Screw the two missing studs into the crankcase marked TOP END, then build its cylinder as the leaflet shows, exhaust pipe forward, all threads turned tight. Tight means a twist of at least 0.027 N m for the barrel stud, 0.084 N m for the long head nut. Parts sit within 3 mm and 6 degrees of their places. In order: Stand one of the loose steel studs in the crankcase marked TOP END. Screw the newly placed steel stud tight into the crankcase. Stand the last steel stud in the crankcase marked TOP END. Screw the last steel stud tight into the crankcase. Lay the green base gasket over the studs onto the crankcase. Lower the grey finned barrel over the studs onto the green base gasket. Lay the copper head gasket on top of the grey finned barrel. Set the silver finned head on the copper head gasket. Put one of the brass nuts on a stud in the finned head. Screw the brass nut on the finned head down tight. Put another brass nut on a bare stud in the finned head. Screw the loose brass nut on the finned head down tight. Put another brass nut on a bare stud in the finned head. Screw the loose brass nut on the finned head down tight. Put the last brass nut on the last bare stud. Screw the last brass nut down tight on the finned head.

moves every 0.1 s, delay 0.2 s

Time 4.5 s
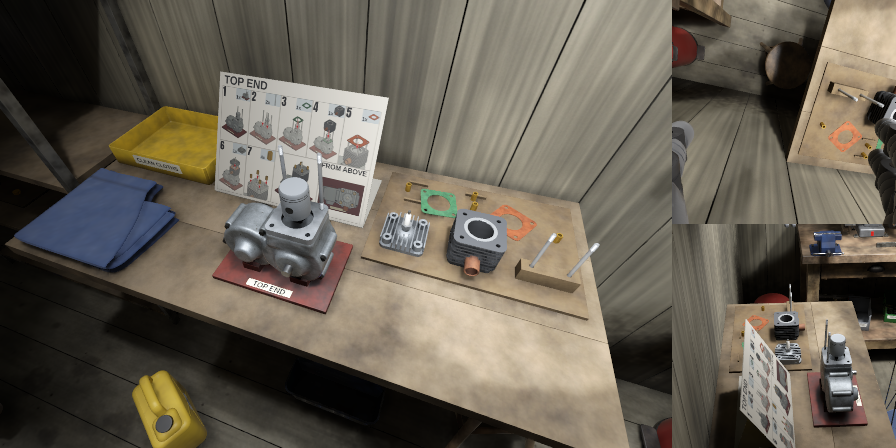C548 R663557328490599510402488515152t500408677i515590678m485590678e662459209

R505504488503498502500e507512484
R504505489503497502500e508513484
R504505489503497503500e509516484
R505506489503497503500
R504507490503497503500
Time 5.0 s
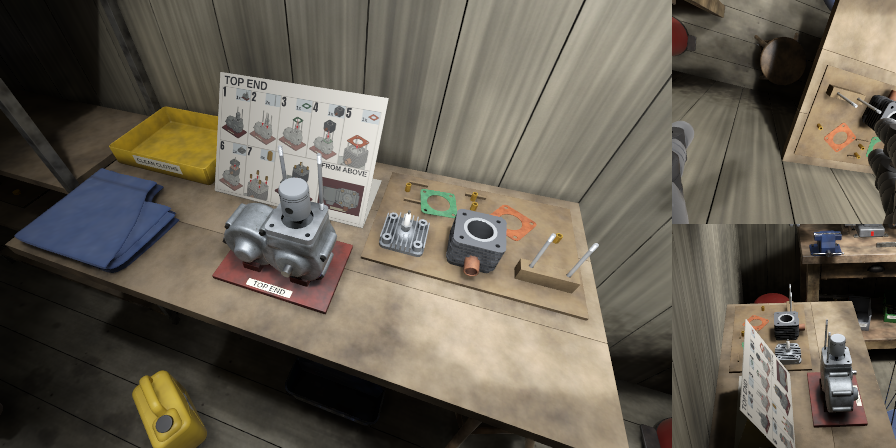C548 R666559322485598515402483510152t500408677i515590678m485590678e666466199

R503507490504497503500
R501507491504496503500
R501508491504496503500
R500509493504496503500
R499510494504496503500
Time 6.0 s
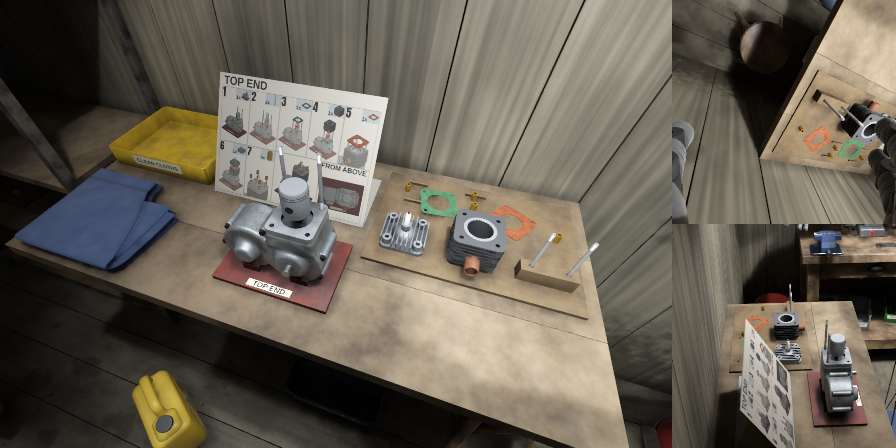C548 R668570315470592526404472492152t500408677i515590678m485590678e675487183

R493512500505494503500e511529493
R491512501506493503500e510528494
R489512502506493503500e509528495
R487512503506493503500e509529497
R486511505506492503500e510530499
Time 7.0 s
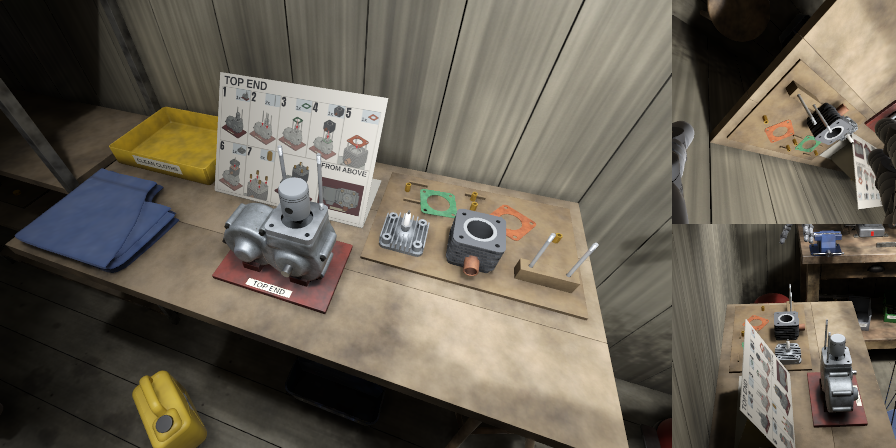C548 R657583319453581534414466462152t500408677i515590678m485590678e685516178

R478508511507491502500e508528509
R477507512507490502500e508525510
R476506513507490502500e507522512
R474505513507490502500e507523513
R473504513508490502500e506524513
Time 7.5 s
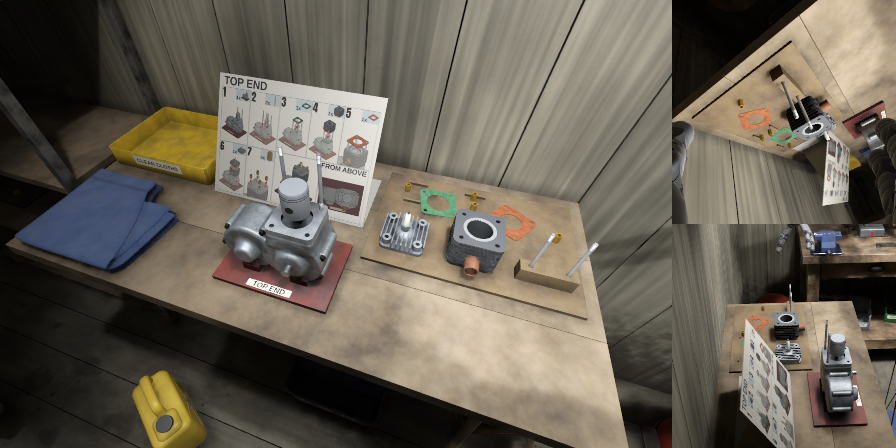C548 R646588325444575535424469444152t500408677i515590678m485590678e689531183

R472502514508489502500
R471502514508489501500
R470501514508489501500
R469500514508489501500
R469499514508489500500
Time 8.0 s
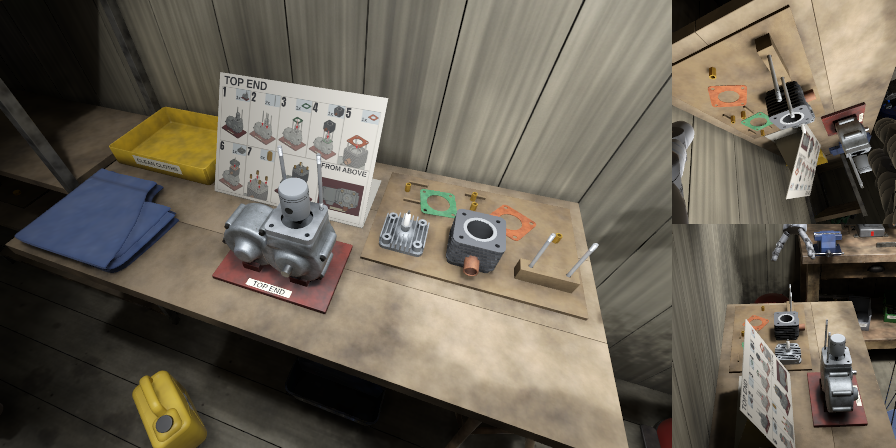C548 R632590333435569533437476426152t500408677i515590678m485590678e693543192

R469498513507489500500
R469497513507490500500
R469497512507490500500
R469498510507490499500
R471498509506490499500e502503522
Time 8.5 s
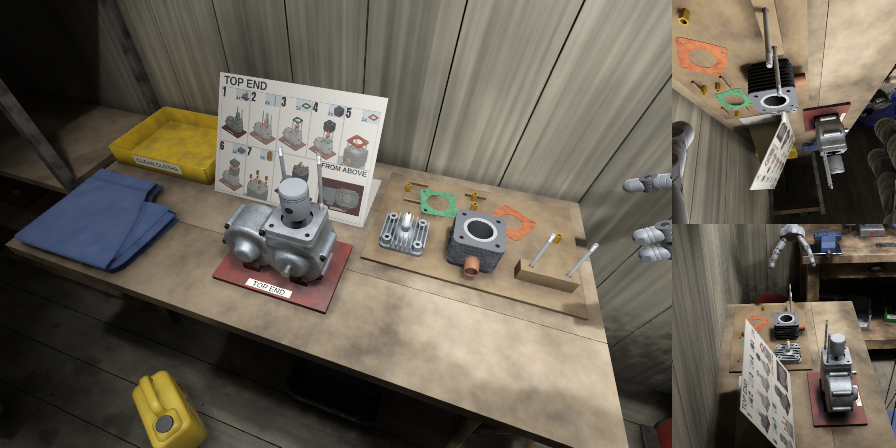C548 R616590340429565528453486413152t500408677i515590678m485590678e695553205

R473498509505490499500e501490520
R472497509505490498500e502487523
R468499510505489498500e502490529
R466499511505488497500e501491534
R468501510504489496500e500493533
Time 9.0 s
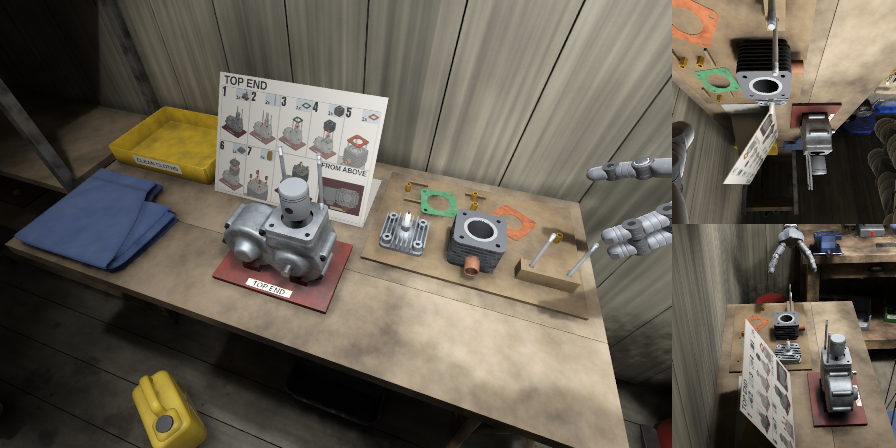C548 R605589343427564523465494407152t500408677i515590678m485590678e696556215

R476501507502492496500e498494526
R482499503502493496500e498494521
R483498503502493496500e498493522
R482501503501494496500e497491521
R483500504501494496500e498488520
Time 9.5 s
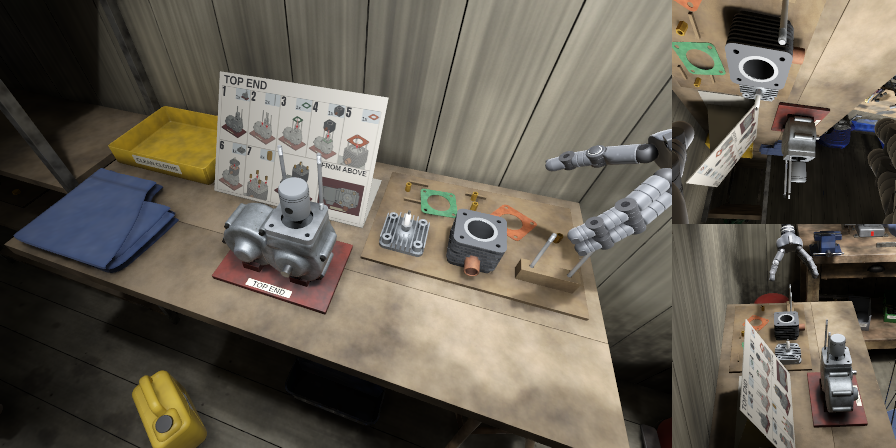C548 R592590347428568514482501402152t500408677i515590678m485590678e696551231

R484500503502494495500e497489519
R486499503502494495500e497487518
R486499502502494495500e496487518
R488499501501494494500e496486519
R488499501501494494500e495484519
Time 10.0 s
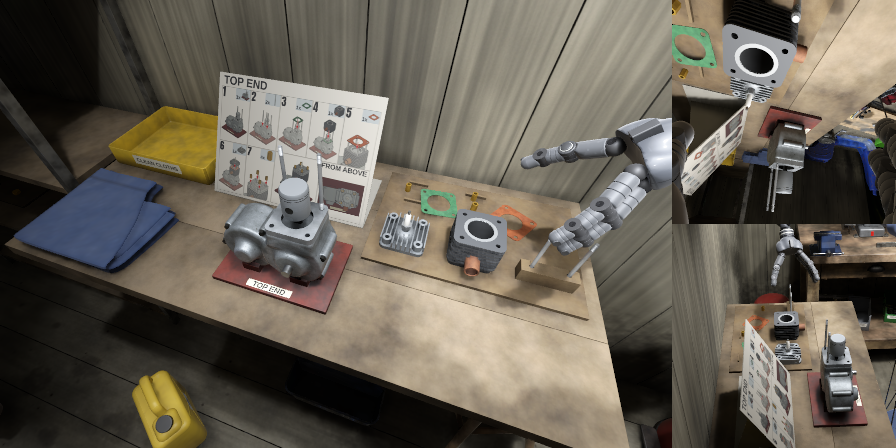C548 R585591349432573509493505400152t500408677i515590678m485590678e694545242

R490499501501494494500e496482516
R491499501502494494500e495483515
R492499500501495494500e495483514
R493498500501495494500e494482514
R494498500501495494500e493480513
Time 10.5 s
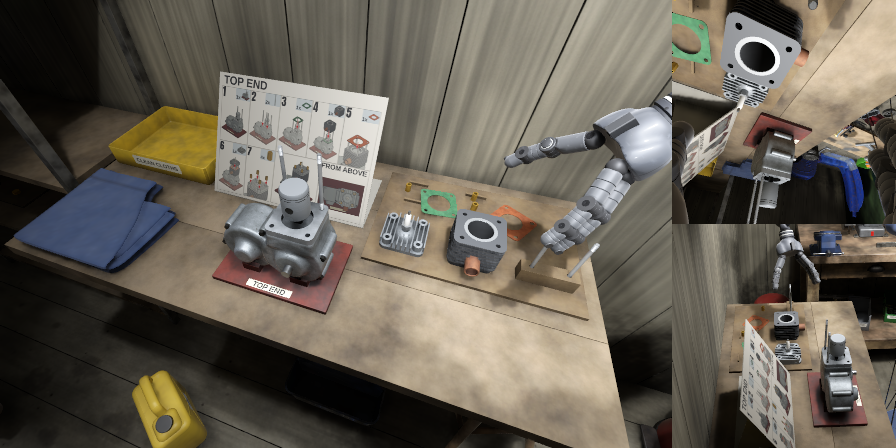C548 R580591350439579504504508400152t500408677i515590678m485590678e692537252

R495498501501495493500e494480513
R496497500501496493500e493479511
R497497500501496493500e494479509
R499497499501496493500e494481508
R500497500501496493500e494480507
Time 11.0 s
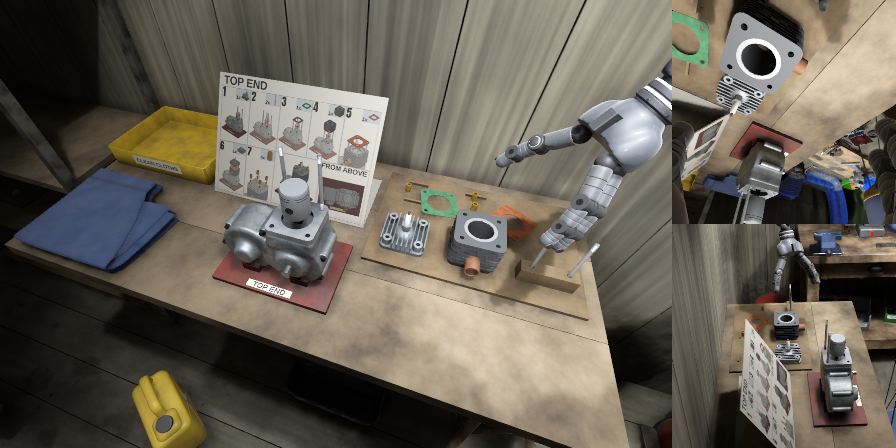C548 R579591350448586500513508401152t500408677i515590678m485590678e688526259

R500496500501496494500e493479506
R500496499501496494500e492479506
R502496499501497493500e493480505
R503496499501497493500e493480504
R503496499501497493500e492480504
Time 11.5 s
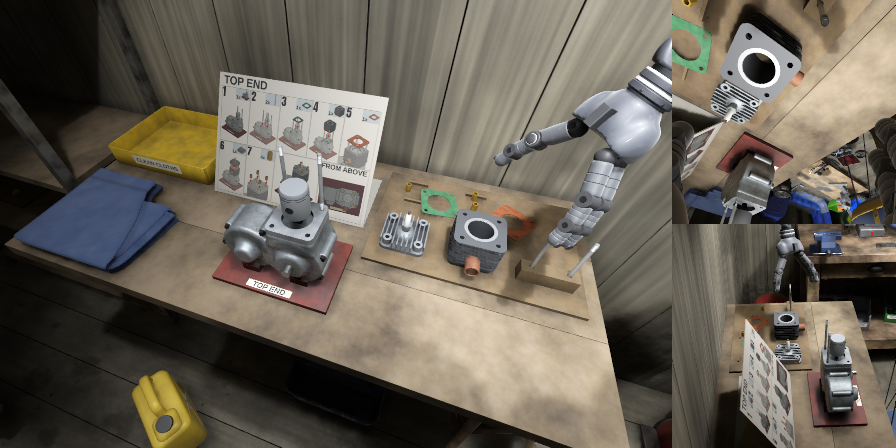C548 R580590350458591498521508403152t500408677i515590678m485590678e684514263

R504496499501497493500e492481503
R505495499501498494500e492481501
R505494499501498494500e493481500
R505494499501498494500e492482501
R505495499500498494500e492482502
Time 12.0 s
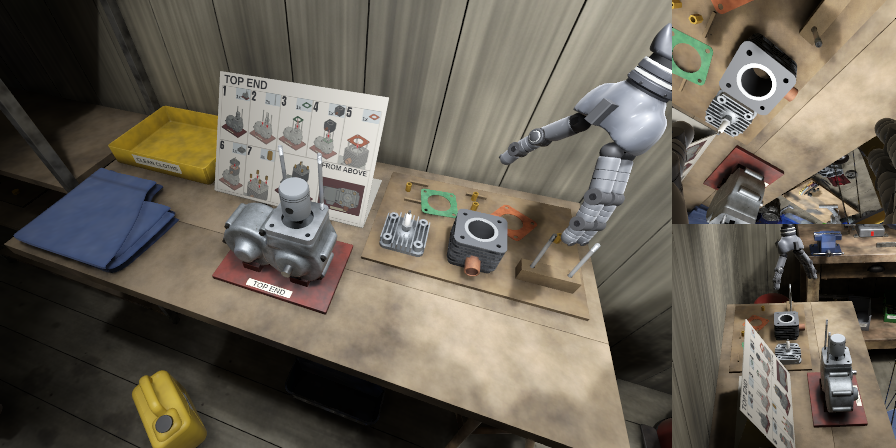C548 R583588350469595498526507404152t500408677i515590678m485590678e680503265

R506495499500498494500e493483500
R506494499501498494500e493483499
R506494498501499494500e493484498
R507493498500499495500e493485498
R507493498500499495500e493486498
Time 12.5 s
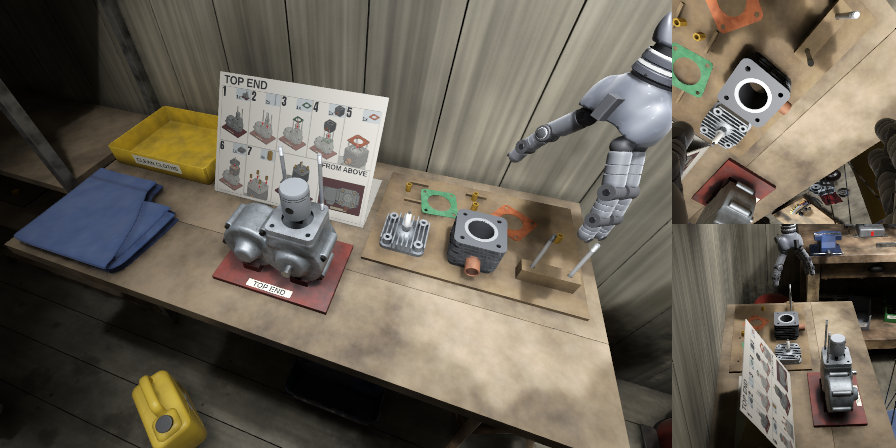C548 R587587350478598499531505405152t500408677i515590678m485590678e676493266

R507494498500499495500e493486498
R506494498501499495500e494487498
R506494499501499495500e494488498
R506494499501499496500e494489498
R506494498500499496500e494489498
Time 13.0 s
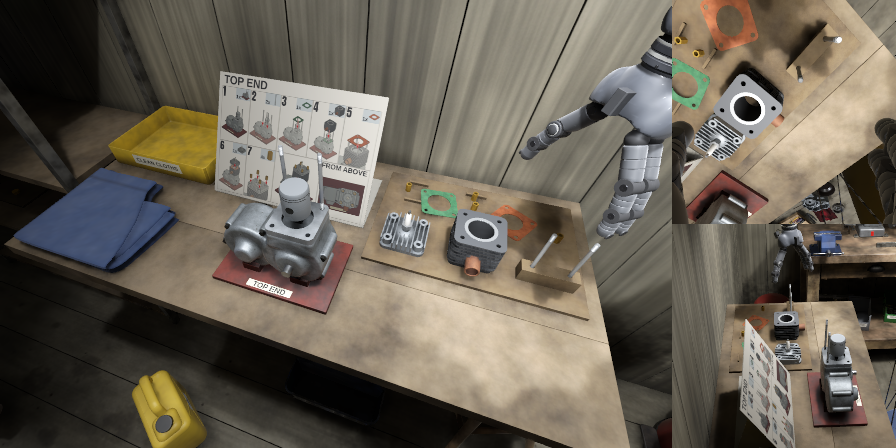C548 R592584349487599499532503405152t500408677i515590678m485590678e672485265

R505494498500500496500e495490498
R505495498500500496500e495491498
R505494498501500497500e495492497
R505494498500500497500e497493497
R504495498500499497500e497494498
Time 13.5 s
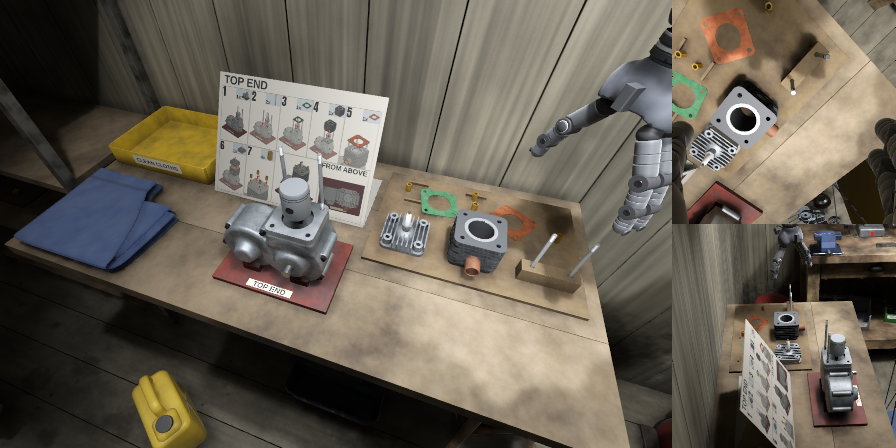C548 R596582349493600499533502406152t500408677i515590678m485590678e668479264

R503495499500499497500e498495498
R503495499500500497500e498495498
R503496498e498496498
R502497498500500498500e499497497
R501497499e499498498
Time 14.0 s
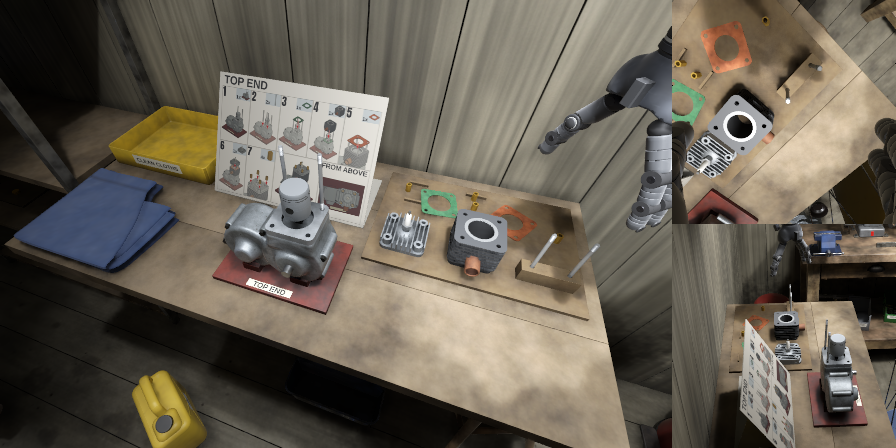C548 R599580348498600499534500406152t500408677i515590678m485590678e666474262

R501497499e500499498
R500497499501500499500
hold
R499498499500500499500
hold
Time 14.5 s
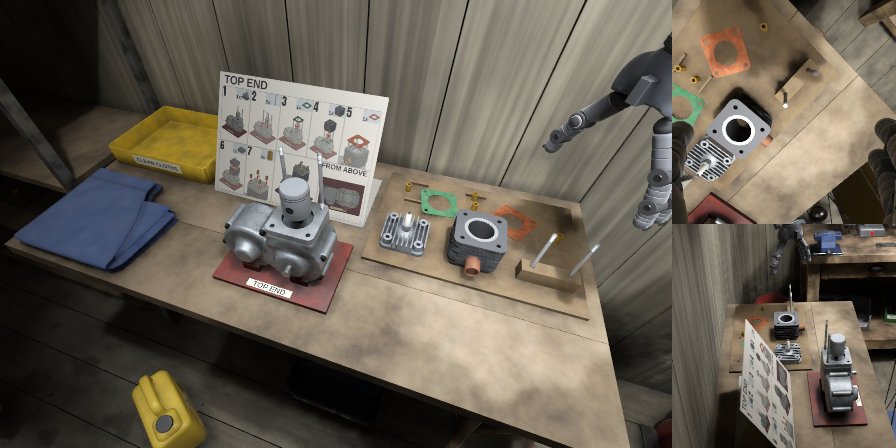C548 R600579348499600500534500406152t500408677i515590678m485590678e665472261

hold
hold
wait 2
R497497498
hold
hold
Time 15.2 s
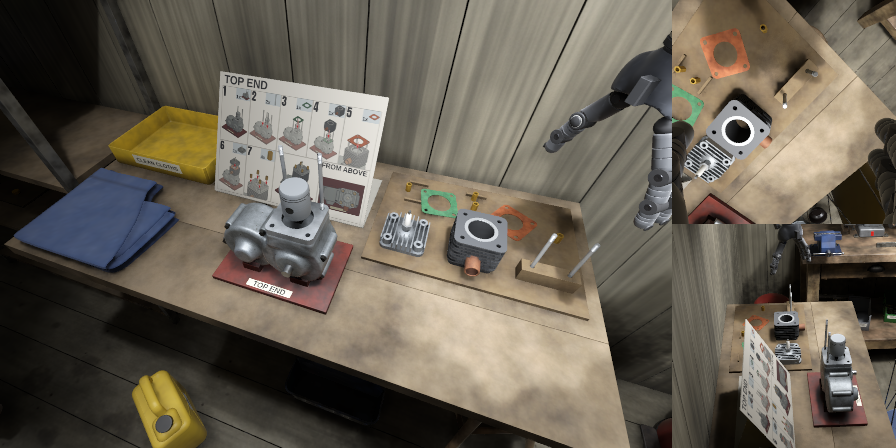C548 R600579348500600500534500406152t500408677i515590678m485590678e665472262

hold
R499501499t500503500i500497500m500497500
R498504499500499500500t500512500i500489500m500489500
R498506499500498500500i500488500m500488500
R498507499500497500500t500510499i500489499m500489499
R498508499500497500500t500508499i500490499m500490499
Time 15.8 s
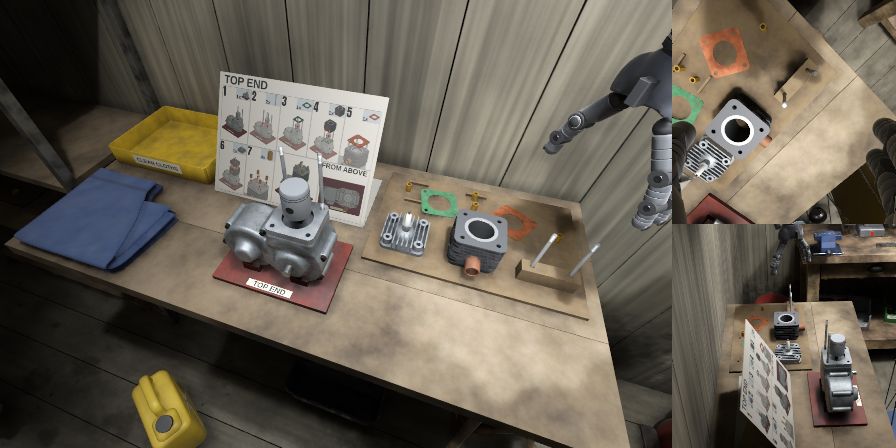C548 R600579348500600500535500406151t500412677i515586679m485586679e665472262

R498508498500497500500t500507500i500489500m500489500
R498508498500497500500t500506500i500488500m500488500
R498508499501497500500t500506500i500488500m500488500
R498508499t500507500i500488500m500488500
R498508499500498500500t500508500i500488500m500488500
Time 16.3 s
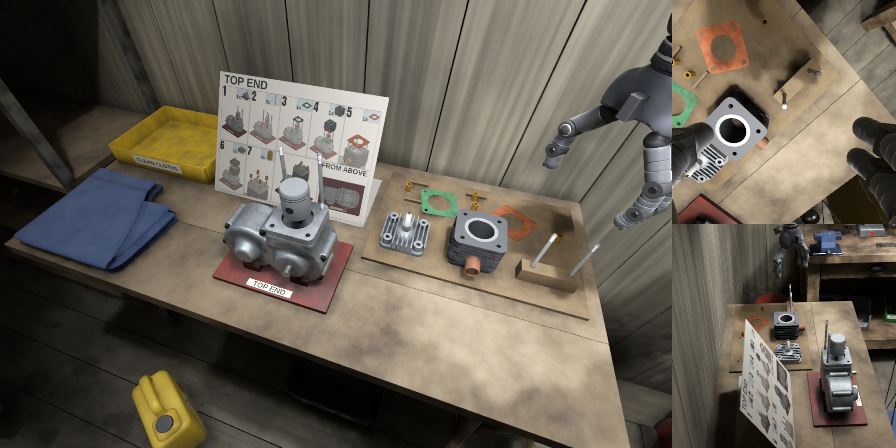C548 R599584348500600500539500408118t500427677i515568678m485568678e666474263

R498508499500497500500t500508500i500488500m500488500e501503503
R498508499500497500500t500509500i500488500m500488500
R498508499500497500500t500509500i500488500m500488500
R498508499500497500500t500510500i500488500m500488500
R498508499501497500500t500510500i500488500m500488500
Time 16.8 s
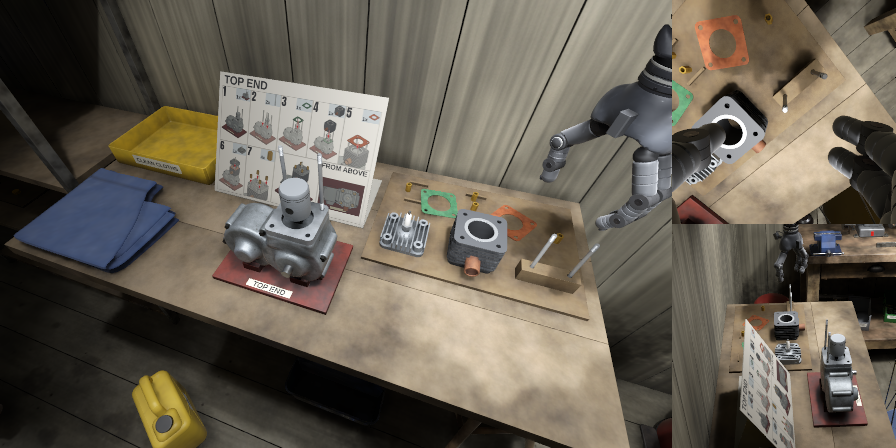C548 R599589348500600500544500410090t500438677i515550678m485550678e666476265

R498508498501497500500t500510500i500488500m500488500
R498508498500497500500t500511500i500488500m500488500
R498508499500497500500t500512500i500488500m500488500
R498508499500497499500t500512500i500488500m500488500
R498508499500498499500t500512500i500495500m500495500
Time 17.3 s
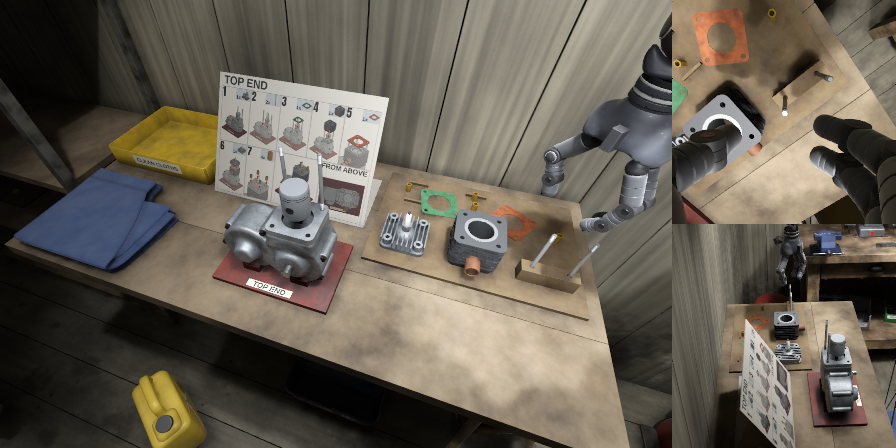C548 R599594347499600500549500413058t500452677i515533678m485533678e667478267

R498508499500498500500t500512500i500495500m500495500
R498508499500497500500t500512500
R499508498500497500500t500502499i500497499m500497499
R498508499501497500500t500510496i500490497m500490497e502504501
R498507499501497500500t500502500i500499500m500499500
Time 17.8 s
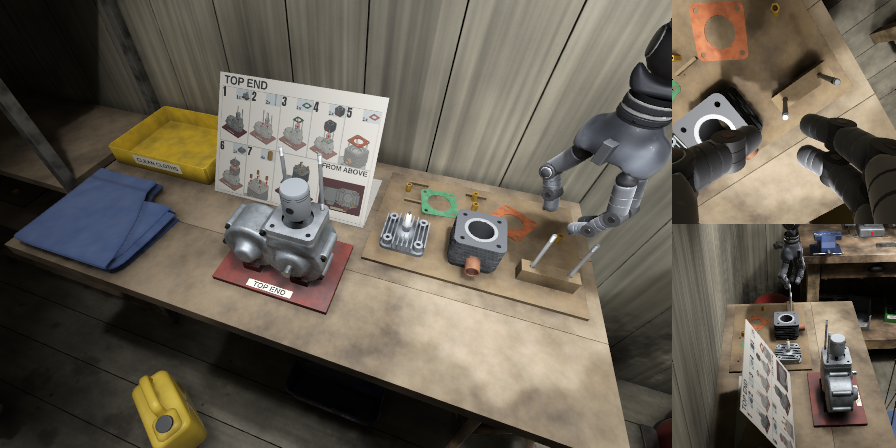C548 R598599347500600500553500415029t500470677i515522678m485522678e667481269

R498506499t500510498i500495499m500495499
R499506499500498500500t500514496i500492497m500492497e505510502
R499505499t500499501i500503501m500503501e507514503
R499505499t500496503i500506502m500506502e508516503
R498504499t500492504e508516503
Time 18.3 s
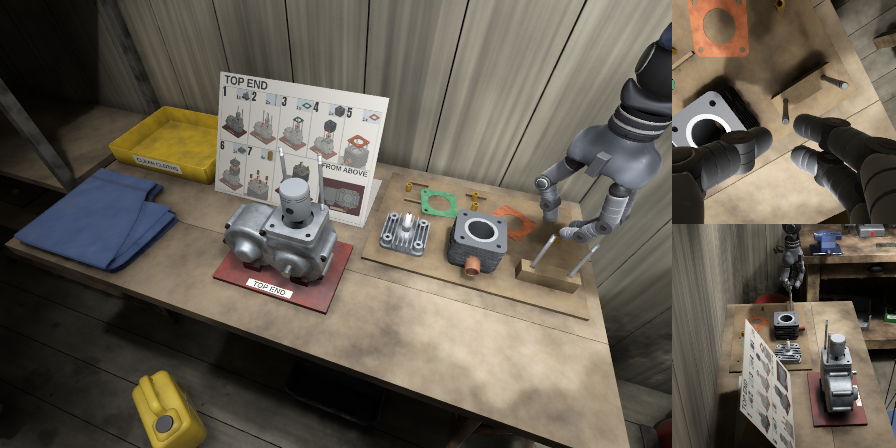C548 R598604347500600500557500418012t500481674i515516676m485516676e668482270

R498503499
hold
hold
hold
R498507499500499500500
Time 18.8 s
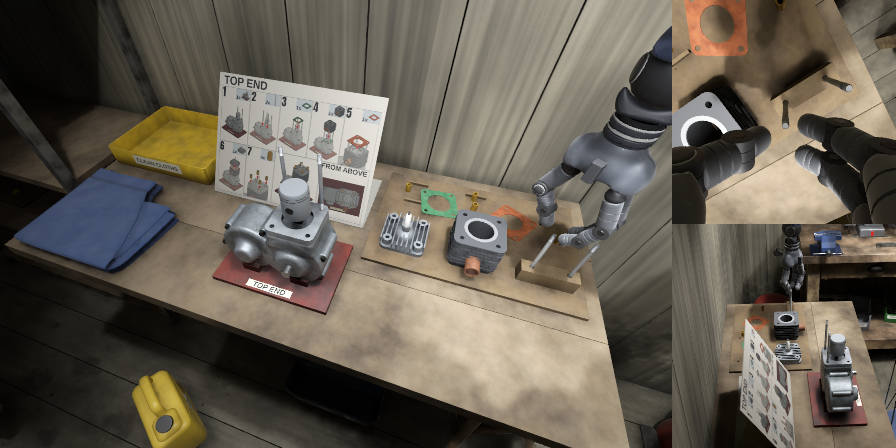C548 R598606347500600500557500418021t500477677i515521678m485521678e670487272

R497515498
R498519499
R498515499500500499500
R498511499
R498506499
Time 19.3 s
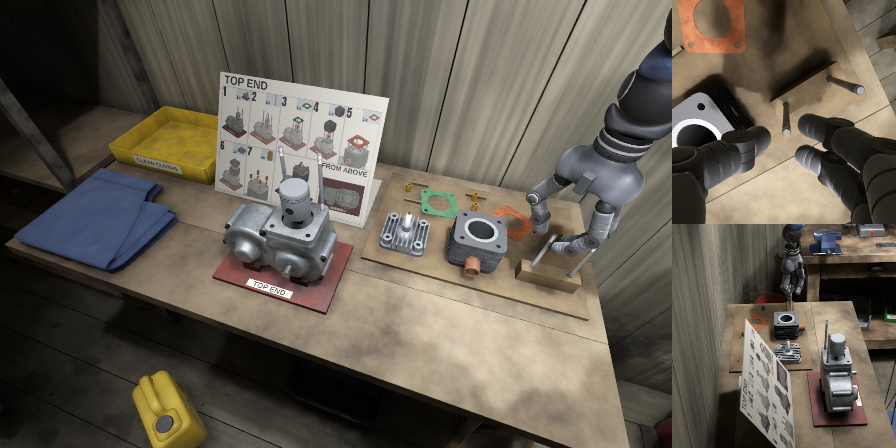C548 R598613347500600500558500419021t500477677i515521678m485521678e671490274

R499503499
R499502499
hold
hold
Rt500505500i500495500m500495500
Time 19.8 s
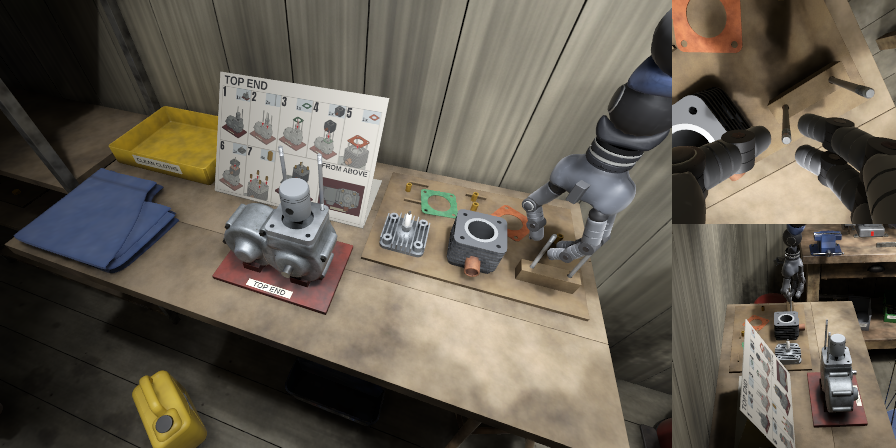C548 R597616347500600500558500419021t500477677i515521678m485521678e671492276

hold
Rt500506500i500494500m500494500
Rt500506500i500494500m500494500
Rt500505500i500495500m500495500
Rt500505500i500494500m500494500
